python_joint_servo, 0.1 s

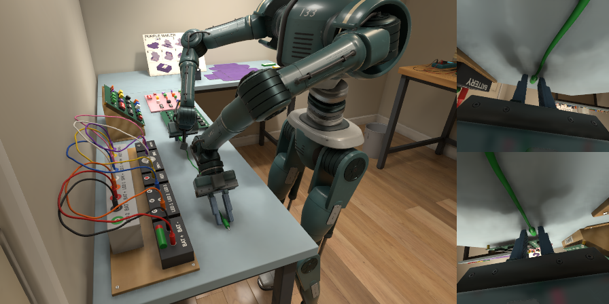R joints 76 30 -125 90 59 -92 -15, 408 -318 836, 0 -71 -71, 100 0 0, 22. L joints 77 11 -128 81 73 -93 -9, 408 210 836, -1 71 -70, -100 0 1, 22. Torso joints 489. Base. Camera 609 776 1365, -31 -82 -48, -94 35 0
right.servo_j([1.322, 0.530, -2.188, 1.572, 1.035, -1.599, -0.262])
right.gripper.move(0.022)
left.servo_j([1.343, 0.197, -2.241, 1.421, 1.268, -1.628, -0.162])
left.gripper.move(0.022)
torso.move(0.489)
base.move(0.000, 0.000, 0.000)

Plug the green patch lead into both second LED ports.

right.servo_j([1.316, 0.526, -2.187, 1.561, 1.035, -1.592, -0.265])
left.servo_j([1.337, 0.195, -2.243, 1.413, 1.266, -1.620, -0.168])
